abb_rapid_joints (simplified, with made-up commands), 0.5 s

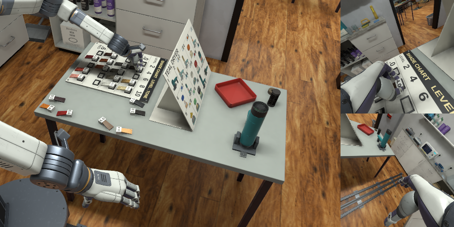R joints -4 141 -35 125 -25 1 155, 416 -451 1088, 0 0 -100, 100 0 0, 96, tips 15 -12 123, 21 106 124, 4 106 125, -13 107 122, -28 104 102. L joints 64 43 -93 71 32 -59 118, 670 363 829, 23 -13 -96, -52 -86 0, 10, tips 15 -30 124, 15 -66 125, 7 -45 63, -10 -43 56, -22 -42 51. Torso joints 770. Base. Camera 388 -856 1827, 25 64 -72, 96 -27 9
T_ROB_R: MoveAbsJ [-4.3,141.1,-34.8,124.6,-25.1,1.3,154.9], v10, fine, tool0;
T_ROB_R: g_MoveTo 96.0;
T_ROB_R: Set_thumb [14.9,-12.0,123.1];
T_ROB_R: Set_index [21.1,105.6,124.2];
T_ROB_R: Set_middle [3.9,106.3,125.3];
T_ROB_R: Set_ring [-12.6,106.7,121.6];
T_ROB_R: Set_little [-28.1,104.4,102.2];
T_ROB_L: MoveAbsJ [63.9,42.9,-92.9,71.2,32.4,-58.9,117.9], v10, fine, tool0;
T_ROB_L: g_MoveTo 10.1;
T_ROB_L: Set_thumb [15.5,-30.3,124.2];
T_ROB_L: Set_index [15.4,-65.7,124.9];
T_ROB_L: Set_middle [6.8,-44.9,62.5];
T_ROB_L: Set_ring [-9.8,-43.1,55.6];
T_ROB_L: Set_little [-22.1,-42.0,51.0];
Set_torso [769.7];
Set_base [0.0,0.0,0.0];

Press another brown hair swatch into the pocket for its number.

T_ROB_R: MoveAbsJ [-5.3,141.4,-34.0,124.3,-24.8,1.2,155.2], v10, fine, tool0;
T_ROB_L: MoveAbsJ [63.0,41.7,-93.3,68.8,32.7,-57.5,117.8], v20, fine, tool0;
T_ROB_L: g_MoveTo 0.0;
T_ROB_L: Set_thumb [17.4,-52.2,116.7];
T_ROB_L: Set_index [18.7,-42.7,116.9];
T_ROB_L: Set_middle [6.8,-44.5,62.8];
T_ROB_L: Set_ring [-9.9,-43.3,55.2];
T_ROB_L: Set_little [-21.7,-42.1,51.2];
